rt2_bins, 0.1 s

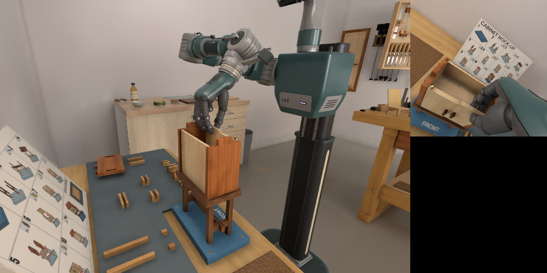R 499 72 265, -2 2 -100, 100 -7 -2, 4, tips 16 38 125, 25 56 126, 7 57 125, -10 42 57, -22 41 52. Base. Camera 788 511 418, -49 -81 -32, -86 52 2

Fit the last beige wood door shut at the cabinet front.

0 128 128 126 128 128 128 254 128 128 128 128 128 128 128 128 128 128 128 128 128 128 128 128 128 128
